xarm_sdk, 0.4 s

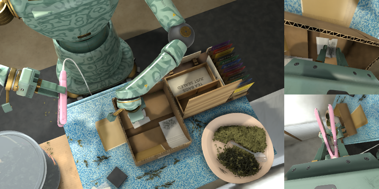R 495 -130 282, 44 78 -44, -14 -43 -89, 35. L 570 81 28, -1 8 -100, -100 1 1, 30. Base. Camera 893 3 1147, -32 11 -94, 36 93 -2
right.set_servo_cartesian([494.7, -130.3, 282.3, -116.4, -4.6, -27.4])
right.set_gripper_position(274)
left.set_servo_cartesian([570.0, 81.2, 28.0, 179.6, 4.8, -90.4])
left.set_gripper_position(232)
base.move(0.0, 0.0, 0.0)

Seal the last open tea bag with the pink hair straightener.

right.set_servo_cartesian([494.5, -130.2, 282.5, -116.4, -4.5, -27.4])
right.set_gripper_position(260)
left.set_servo_cartesian([579.0, 88.4, 71.3, 179.8, 7.2, -90.6])
